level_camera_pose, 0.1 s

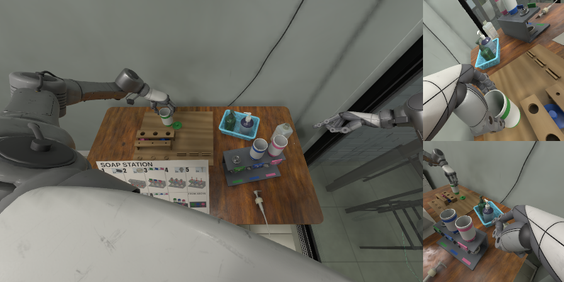R 453 546 355, -48 82 -32, -43 10 90, 0, tips 27 85 103, 30 114 134, 5 43 70, -11 40 63. L -247 688 599, 0 100 0, -100 0 -8, 50, tips 13 -18 134, 26 -84 135, 7 -84 135, -11 -45 63. Base. Head 22 58. Camera 847, 0 85 53, 100 0 0
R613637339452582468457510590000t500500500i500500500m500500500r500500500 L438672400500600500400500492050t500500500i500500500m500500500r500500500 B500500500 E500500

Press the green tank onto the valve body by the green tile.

Rt500500499i500504498r500500501 L448668393500600499400500500035t501476495i498514498m499512497r500499498
